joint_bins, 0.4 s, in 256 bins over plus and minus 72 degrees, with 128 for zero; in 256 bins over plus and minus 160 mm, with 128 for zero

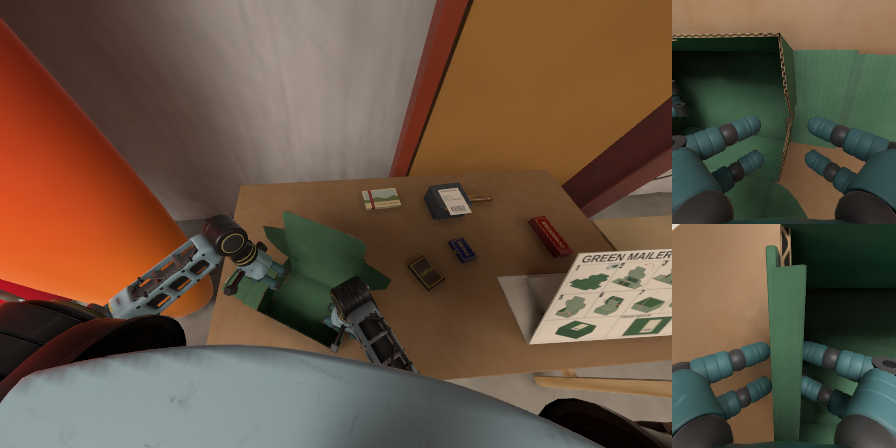R joints -14 -4 -43 101 -9 -100 -35, 223 -3 4, -13 -3 -99, 24 97 -6, 21, tips 18 -19 109, 19 19 109, -19 19 109, -19 -19 109. L joints -16 45 -12 127 48 -91 -70, 295 229 90, -5 -20 -98, 23 95 -21, 38, tips 18 27 111, 19 -27 112, -19 -27 111, -19 28 112. Torso joints 774. Base. Head 10 57. Camera 119 11 701, 54 9 -84, 17 -98 0

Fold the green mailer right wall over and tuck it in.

125 130 130 134 132 132 126 33 128 134 128 128 130 128 128 127 127 128 133 129 128 128 128 128 128 128 128 87 128 128 128 128 128 128 128 128 128 128 128 128 128 128 128 128 128 128
